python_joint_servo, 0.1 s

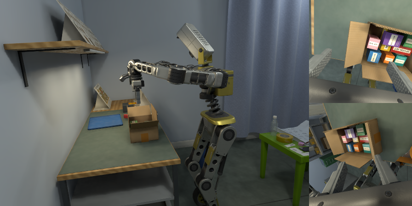R joints 107 56 -110 57 146 -91 0, 515 -333 298, 0 70 -71, 0 -71 -70, 55. L joints 101 22 -85 73 97 -101 52, 516 103 293, 0 0 -100, 0 -100 0, 110. Torso joints 440. Base. Camera 598 1318 556, -14 -96 -23, -98 16 -6
right.servo_j([1.875, 0.972, -1.925, 0.995, 2.547, -1.580, 0.005])
right.gripper.move(0.055)
left.servo_j([1.754, 0.382, -1.491, 1.279, 1.695, -1.759, 0.916])
left.gripper.move(0.110)
torso.move(0.440)
base.move(0.000, 0.000, 0.000)

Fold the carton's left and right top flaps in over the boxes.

right.servo_j([1.879, 0.968, -1.921, 0.987, 2.546, -1.589, 0.009])
left.servo_j([1.759, 0.378, -1.489, 1.271, 1.698, -1.765, 0.913])
torso.move(0.423)
